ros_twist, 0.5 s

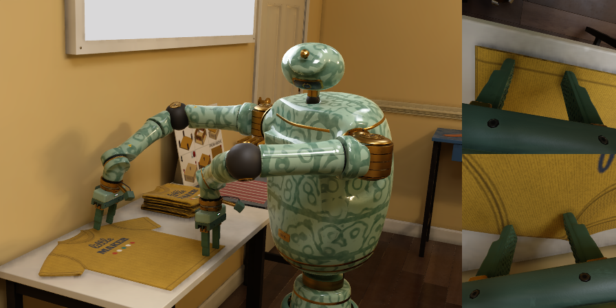R 565 -410 26, 14 -16 -98, 78 62 1, 55. L 331 -113 19, -2 4 -100, 79 61 1, 55. Base. Camera 1050 1300 685, -47 -85 -23, -88 47 4

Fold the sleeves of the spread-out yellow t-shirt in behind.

right_twist: {linear: {x: -0.001, y: -0.001, z: -0.007}, angular: {x: 0.00, y: 0.00, z: 0.00}}
right_gripper: {position: 0.055}
left_twist: {linear: {x: 0.001, y: 0.002, z: -0.006}, angular: {x: 0.00, y: 0.00, z: 0.00}}
left_gripper: {position: 0.055}
cmd_vel: {linear: {x: 0.000, y: 0.000}, angular: {z: 0.000}}
